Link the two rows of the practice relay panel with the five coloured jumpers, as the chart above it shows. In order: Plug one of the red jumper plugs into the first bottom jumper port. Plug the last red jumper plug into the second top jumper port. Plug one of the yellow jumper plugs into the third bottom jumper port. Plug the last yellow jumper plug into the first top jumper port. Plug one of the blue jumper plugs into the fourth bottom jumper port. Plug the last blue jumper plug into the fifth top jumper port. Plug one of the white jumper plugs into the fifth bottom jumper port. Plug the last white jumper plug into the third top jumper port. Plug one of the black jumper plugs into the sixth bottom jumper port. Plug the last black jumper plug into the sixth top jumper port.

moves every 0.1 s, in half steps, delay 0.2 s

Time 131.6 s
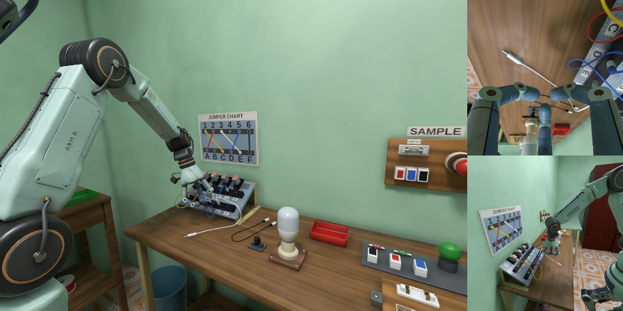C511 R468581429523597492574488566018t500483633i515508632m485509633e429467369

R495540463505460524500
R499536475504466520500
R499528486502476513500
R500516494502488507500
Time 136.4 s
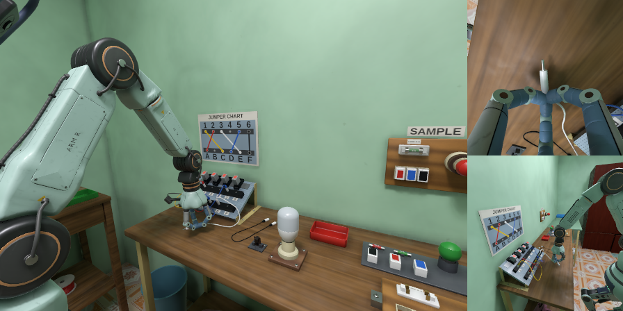C511 R464594422509600503556493582000t500495633i507504634m495505634e432468368

R495426553515528465500
R502428564519528461500
R508436572522528461500t500513490i483490485m516489484
R513444577525528463500t500515488i480489482m519487481
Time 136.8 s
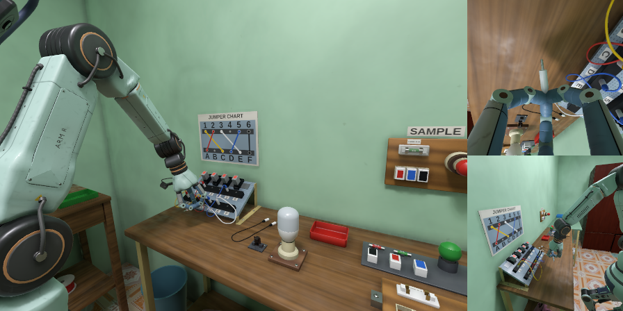C511 R464578434536593509566467568000t500495633i507504634m495505634e424464364

R519456580527526465500t500517486i478487479m521486478
R527468584528524463500t500518484i476486475m523485474
R529480586529522462500t500520482i474485472m524484471
R531498582531520463500t500521481i473485470m525483469
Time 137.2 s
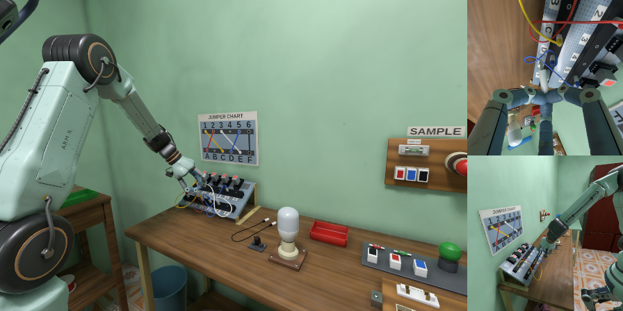C511 R470566454566573517562434542000t500496633i508504634m496505634e422468372

R529518567531518466500
R525528547527514470500
R517530529520510478500
R509524514515504487500
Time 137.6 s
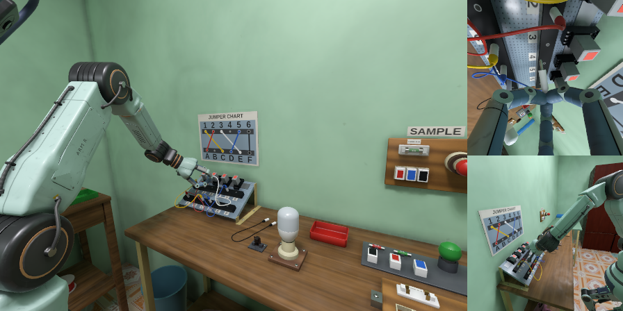C511 R476568467582554520550416522000t500496633i507504634m495505634e421478388

R504512504t500519483i475485473m524484472
R501504499501500499500t500516486i479487479m521486478
Rt500513490i483490485m516489484
Rt500511492i485491488m514490487
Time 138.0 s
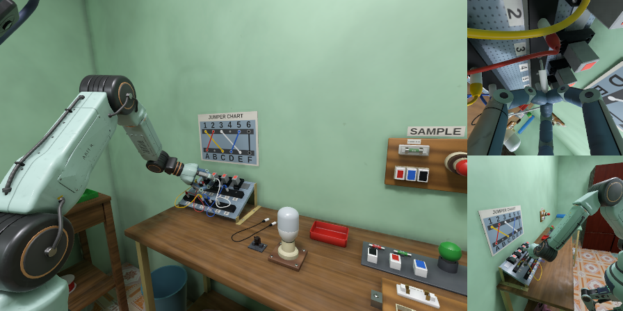C511 R477571469585547522545412515000t500496633i507504634m495505634e421482392

R501500499
hold
R503500497
hold
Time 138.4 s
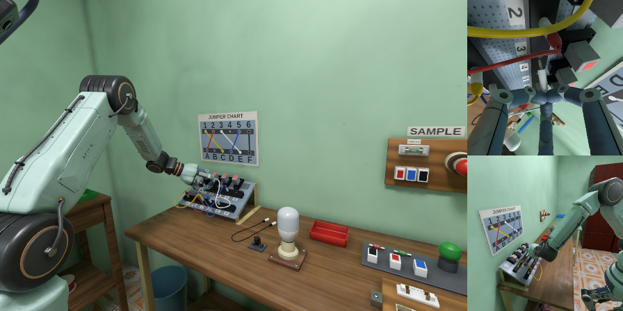C511 R477571469586547522545412515000t500495634i508504634m495505634e421482392

hold
hold
hold
hold
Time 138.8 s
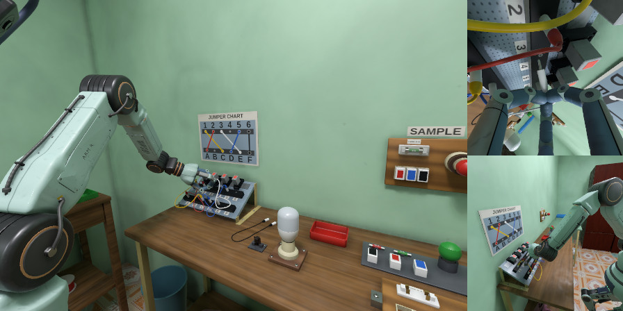C511 R478571468586547522545412515000t500495634i508504634m495505634e421482392

hold
hold
hold
hold
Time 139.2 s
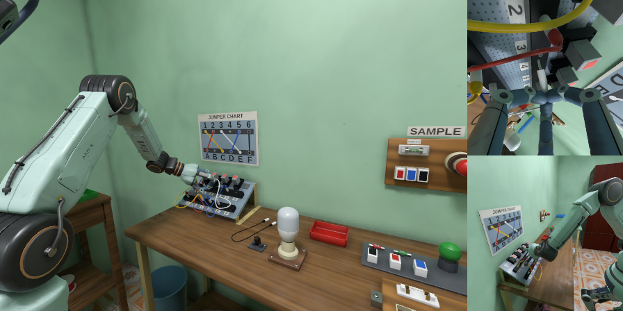C511 R478571468585547522545412515000t500495634i508504634m495505634e421482392

hold
hold
hold
R497500506
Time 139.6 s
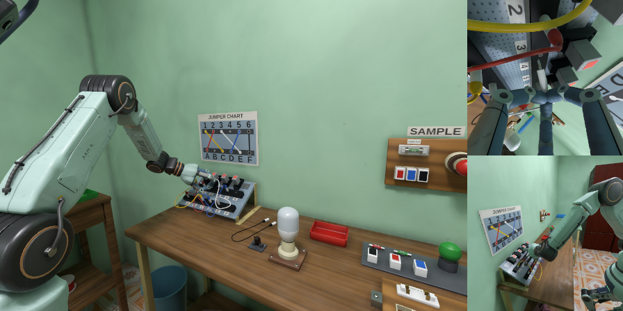C511 R478571468585547522545412515000t500495634i508504634m495505634e421482392

R496500510
R500502508
R507504504
R513506501
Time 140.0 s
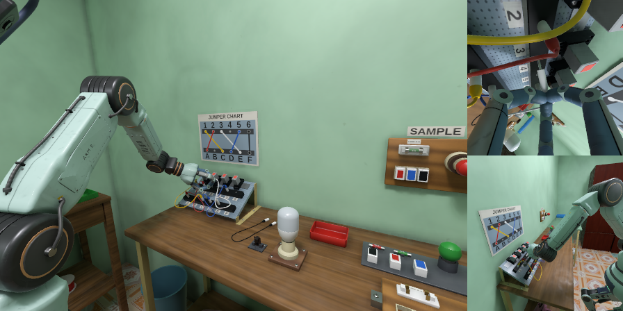C511 R477571470586547522545412515000t500495634i508504634m495505634e421482392

R513506501
R510506501
R508506500
R506506503
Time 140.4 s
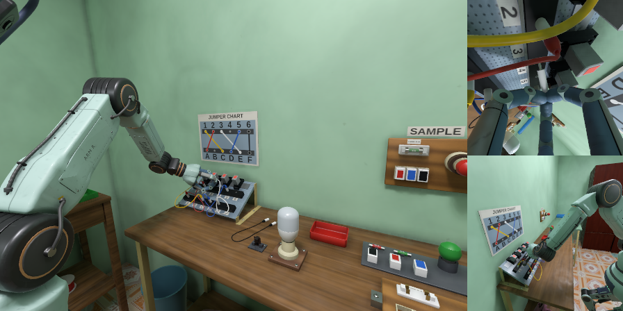C511 R480572470586547522545412515000t500495634i508504634m495505634e422483393

R502504504
R497500503496498499500
R492496503493494499500
R487492505489492501500t500513490i483491485m516489485
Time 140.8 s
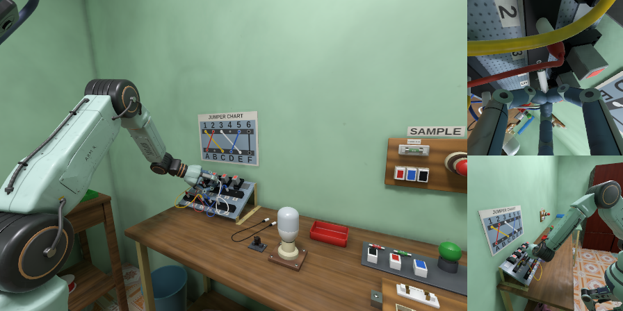C511 R480573470586547521544412517000t500495634i508504634m495505634e423484394

R485492505484490499500
R485492505483488501500t500514488i480489482m518488481
R483494506483486501500t500512490i483491485m516489485
R483496509484488499500t500514488i480489482m518488481
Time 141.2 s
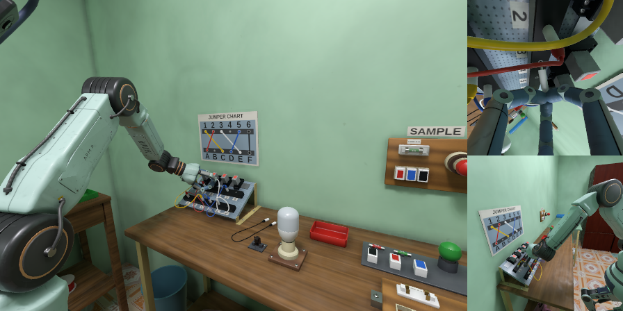C511 R477571471584550523543414529000t500495634i508504634m495505634e422482392

R485498511483488501500t500512490i483491485m516489484
R486500512482488499500t500514488i480489482m518488481
R488502510484488499500t500516486i478488479m520486478
R492504506490492499500t500518484i476487476m522485475
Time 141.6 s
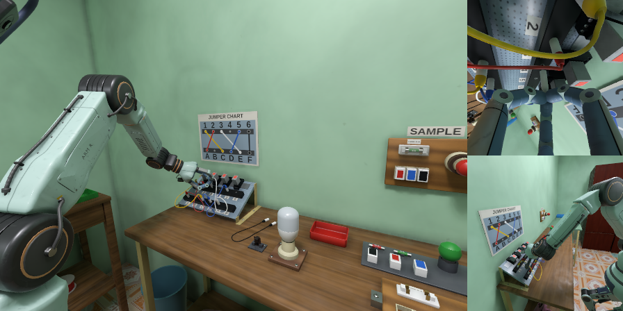C511 R473570474581553524539420545000t500496633i508504634m495505634e421482392

Rt500519482i474486473m524484472
Rt500521480i473485469m526483468
R501502501
R501504501i473484470
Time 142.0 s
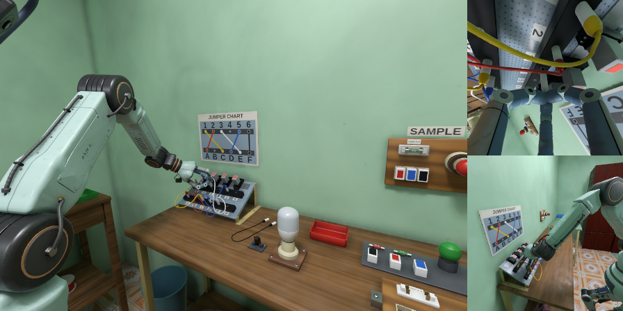C511 R473570474581553525537421549000t500496633i508504634m495505634e420482392

R503506503
R503512506
R506518508
R508518510
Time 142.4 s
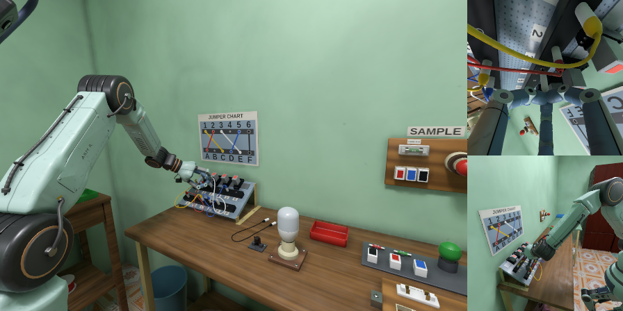C511 R473571474581553525537421549000t500496633i508504634m495505634e420482392

R508522510t500520481m526483469
R510528509
R510532512i473484471
R509532514
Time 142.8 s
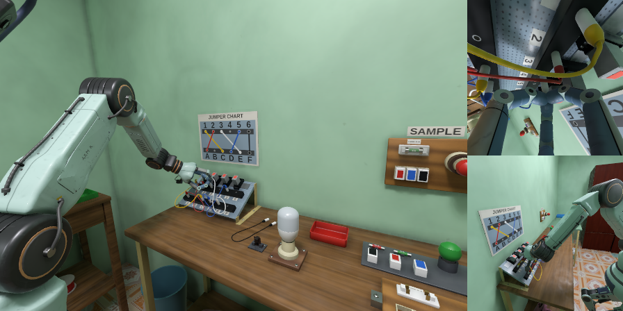C511 R473572475581553525537421548000t500497632i508505633m496506633e421484394

R508532515m525482470
R509528514t500519483i473483472
R505520510
R503510506
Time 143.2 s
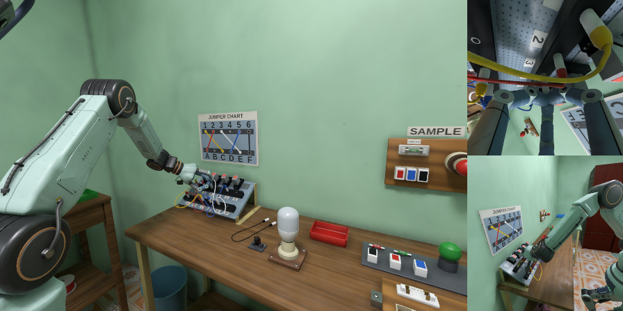C511 R474573475581553525537420548000t500498631i508506632m496506633e421484394

R500504503
R500498500
R499494499
R497492497
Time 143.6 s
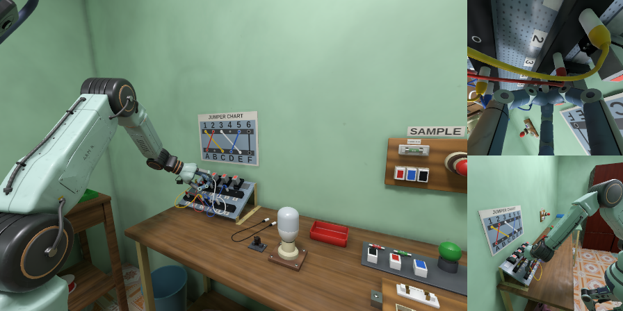C511 R473572475581554525537421549000t500497633i508505633m496506634e421483393

Rt500517485i476486476m522484475
Ri477486477m522485476
Rt500519483i475485473m524484472
Rt500520481i473484470m526483469
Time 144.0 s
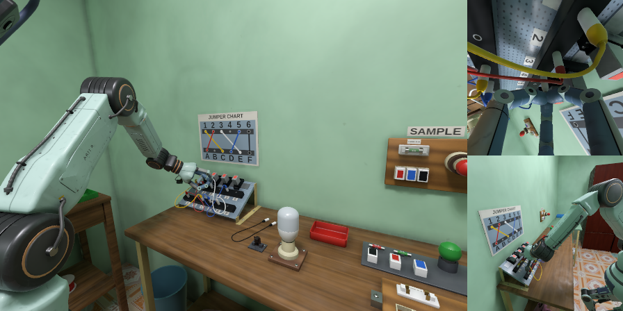C511 R473572475581553524537421549000t500496633i508505634m495505634e420483393

Rm525483469
Rt500513487i479488479m519486478
Rt500500495i492495492m505494491
Rt500491499i503502498m494501498
Rt500490500i504504499m492503499
Rt500491501i504505500m491505500
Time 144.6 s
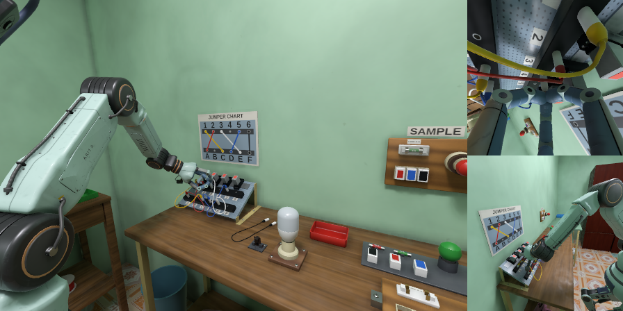C511 R473572475581553524537421549000t500493632i509503633m494503632e420483393

Rt500496501m495503501
Ri501501500m498501500
R500500500t500498500i502501500m498501500
R496498499i502501500
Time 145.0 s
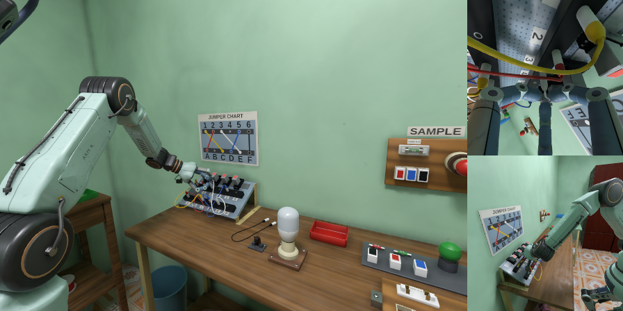C511 R473571475581553524537421549014t500485633i513508633m487508632e420482393

R491494498
R483486501
R475478507
R464468510
R461460507500502503500
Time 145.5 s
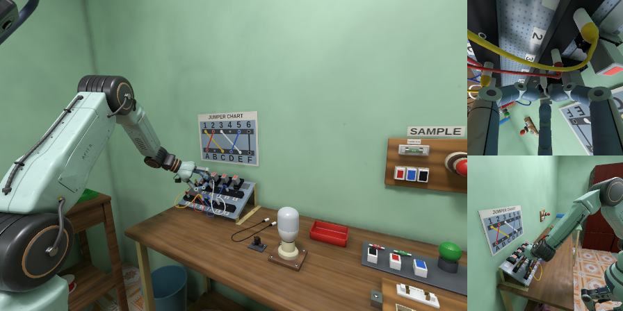C511 R470569475581553525537421549018t500483633i514509633m485508632e419481392

R475456483506506508500
R502460456512512516500
R533478443518518525500
R555498442524524533500
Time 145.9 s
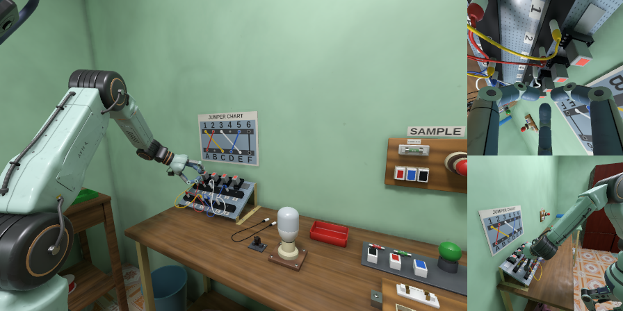C511 R464561473579556524542421545018t500483633i515509633m485508632e417475385

R566510449526530537500
R570516450526536540500
R570520453523538540500
R572522454522540539500
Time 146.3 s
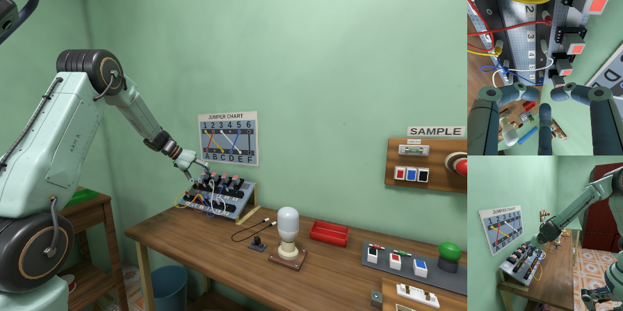C511 R476561461568570521568429520018t500483633i515509633m485508632e424469375

R570524456520540537500
R570526459517542537500
R572530457514544538500
R572534460513546536500
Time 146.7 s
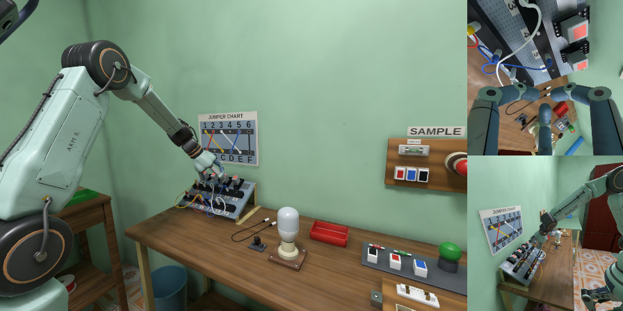C511 R490566450550585515586452485018t500483633i515509633m485508632e431469372

R570536461510546534500
R569540463507548534500
R566542466504548534500
R566546466501548531500
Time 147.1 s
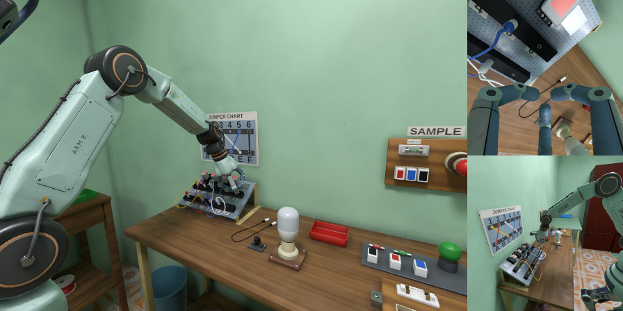C511 R505574441530595509584478451018t500483633i515509633m485508632e443475374

R565552470500548530500
R558558477497544527500
R542552487497534521500
R522540496496524513500
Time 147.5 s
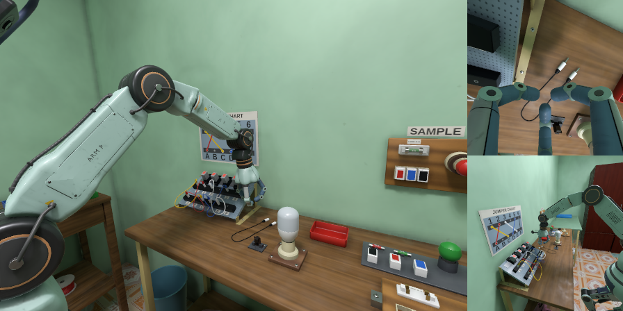C511 R520587434506600502561498421018t500483633i515509633m485508632e458488379

R507522498497514506500
hold
R500500500
hold
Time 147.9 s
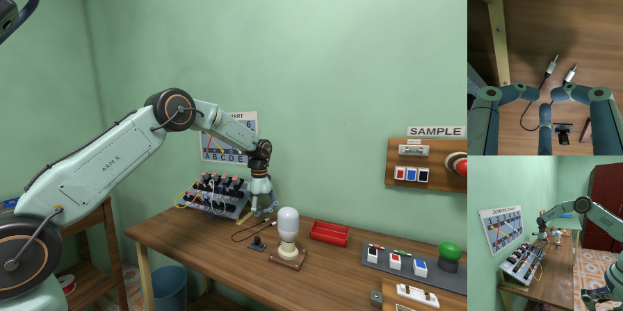C511 R523592433500600500551500414018t500483633i515509633m485508632e463495381

R500504500
R500516503
R502532504500502500500
R502540504500504500500
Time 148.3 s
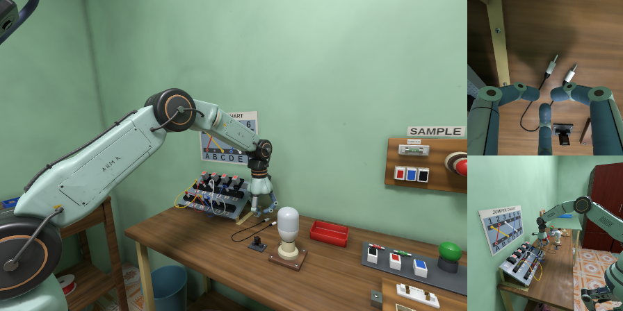C511 R523593433500600500551500414018t500483633i515509633m485508632e463495381

R503538503
R500530500
R500520500t500506500i496497500m504498500
R500512500
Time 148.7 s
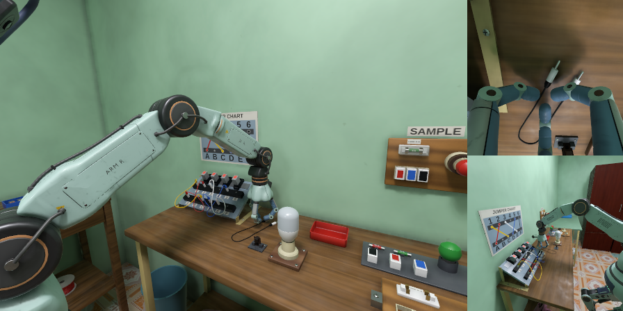C511 R524601434500600500549500413018t500483633i515509633m485508632e465499383

Ri496497500m504498500
Rt500505500i495497500m504498500
Rt500505500i495497500m504498500
Rt500505500m504497500
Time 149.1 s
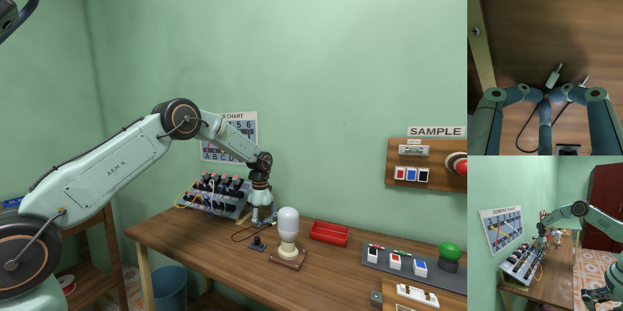C511 R524603434500600500550500413009t500488633i511506633m489507632e465500384

Rt500506499i495497499m504497500
Rt500506499i495496499m505497500
R500502500t500502499i495496499m505497499
Rt500501498i495495499m502499498
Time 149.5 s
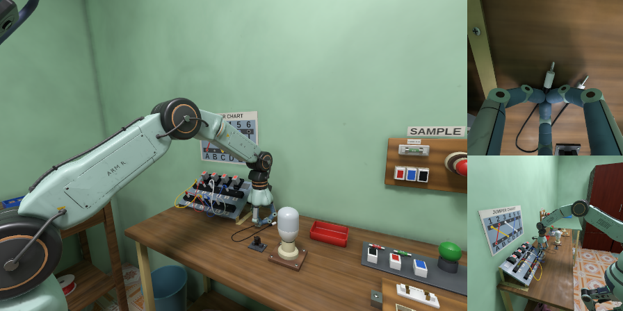C511 R523603434500600500550500413002t500492634i507505634m492505634e465500383

Rt500507495i493494494m508495494
Rt500516488i483490483m518490483
Rt500523481i476486472m525486473
Rt500523479i474484469m526485470
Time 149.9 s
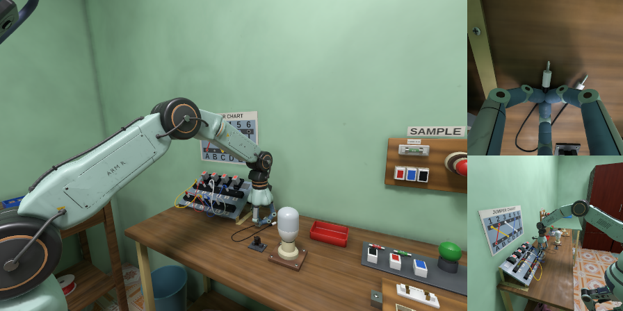C511 R524603434500600500550500413000t500492634i506504634m493504634e465500383

hold
R500500500t500518484i478486476m522487477
R500494500t500515488i482488482m517489483
R500484500t500511491i486491487m513491488
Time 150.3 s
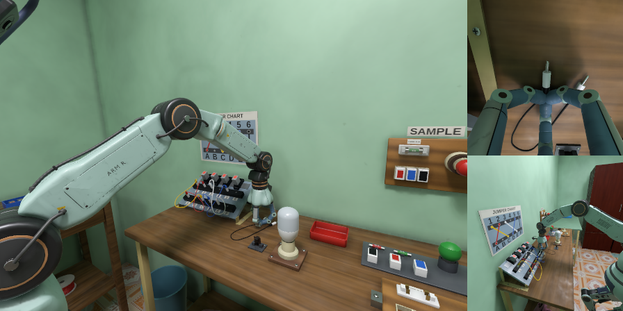C511 R523603434500600500550500413000t500494634i505505634m494504633e465500384

R496474502498494496500
R492466500495486490500
R484458499491476483500t500512491
R479454500489468479500
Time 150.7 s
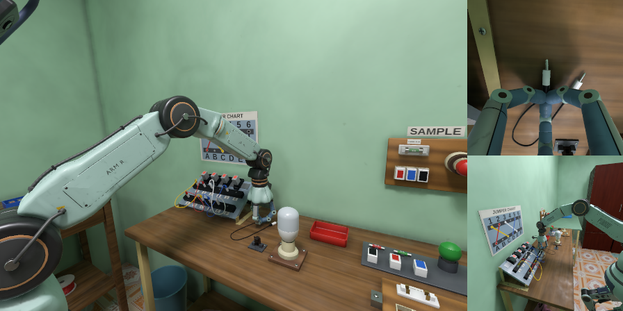C511 R523599434502600499552498415000t500494634i506505634m494504633e463496383

R469450501486464477500
R462450500483464477500
R456454501481464477500
R452458502478462477500
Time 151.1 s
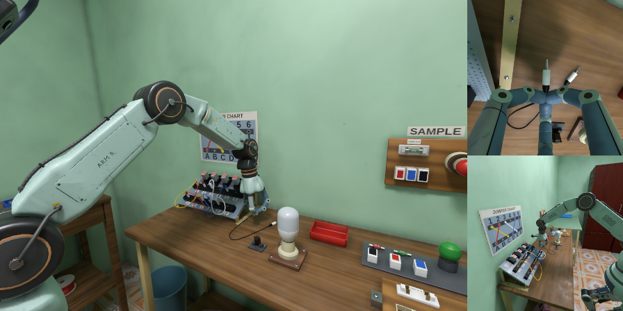C511 R518589434519598493570482431000t500494634i506505634m494504633e452486381

R449462502475464477500
R446466502474466479500
R442472504472466480500
R441480506471466482500
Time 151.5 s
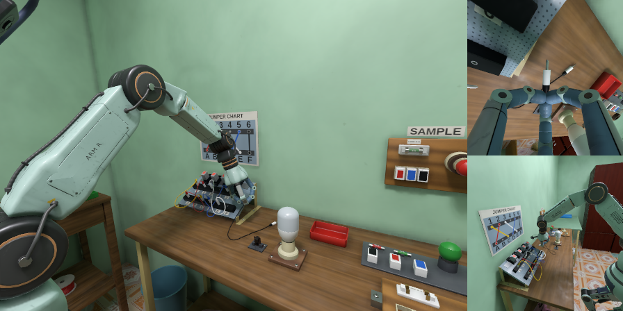C511 R508580434539591485580459457000t500494634i506505634m494504633e441479380

R448492509469468483500
R461504513471474484500
R478516512477480487500
R492518509484486491500
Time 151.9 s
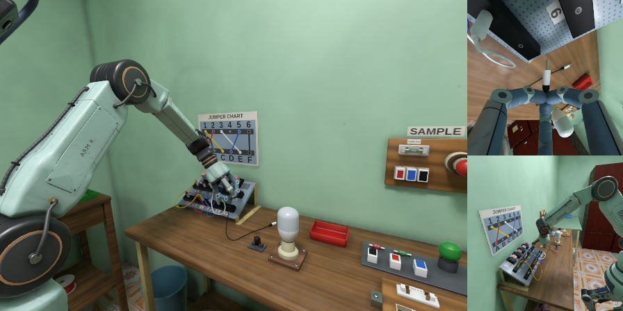C511 R497576435555580478580442489000t500494634i506505634m494504633e434478383

R499512504491492498500i486490487
R500504503497498500500
hold
R500500500
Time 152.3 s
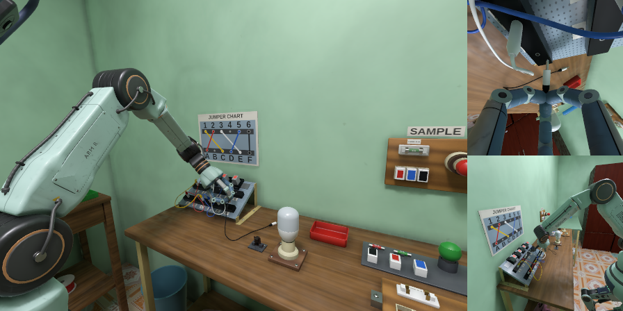C511 R495578437562575475578437503000t500494634i506505634m494504633e434480386

hold
hold
hold
R499500501
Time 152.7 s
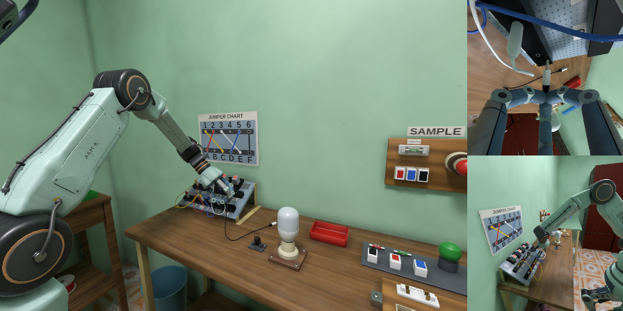C511 R495578437562575475578437502000t500494634i506505634m494504633e434480386

hold
hold
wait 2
R489506498
R477514495
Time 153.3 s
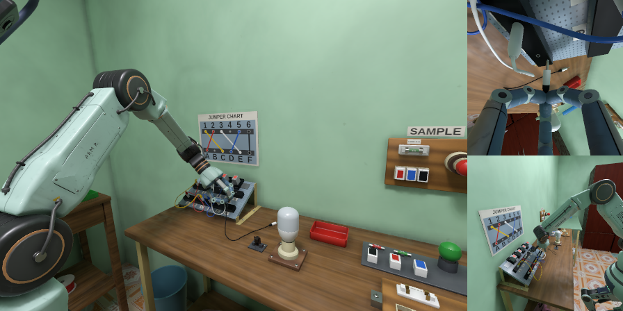C511 R495578437562575475578437502000t500494634i506505634m494504633e433480386

R486514495
R501510496
R510508495
R510508495
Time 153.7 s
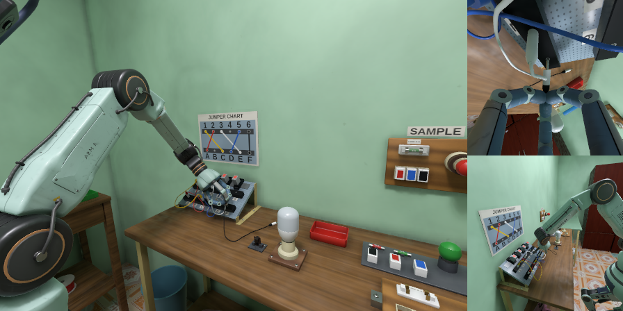C511 R492581436562575475578437502000t500494634i506505634m494504633e433480387

R510510495
R508510497
R506506500
R501504501
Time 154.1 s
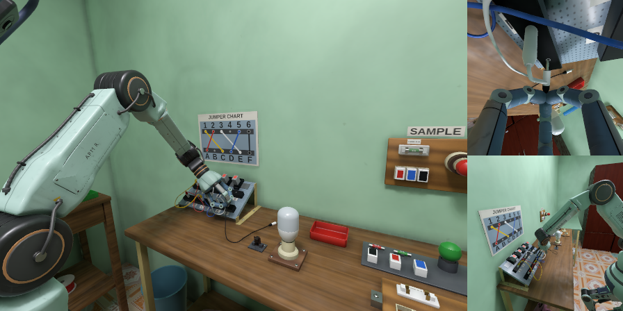C511 R495583435562575475578437502000t500494634i506505634m494504633e434481387

R496500504
R493494507
R490490508
R488488510t500514489i484489484m516490485
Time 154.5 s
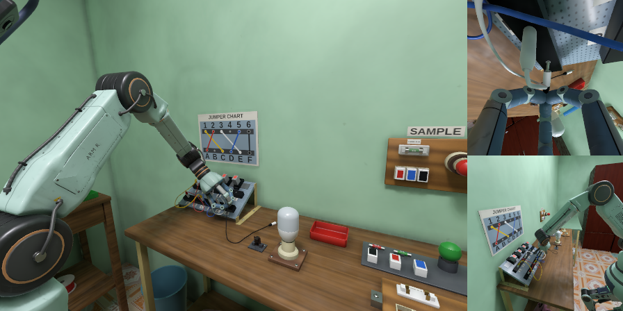C511 R495583436562575475578437502000t500494634i506505634m494504633e434481387

R487490515i484489485m515490486
R487492518t500512491i486490487m513492488
R487494518t500513490i485490486m515491487
R489498517t500515488i482488483m517489484
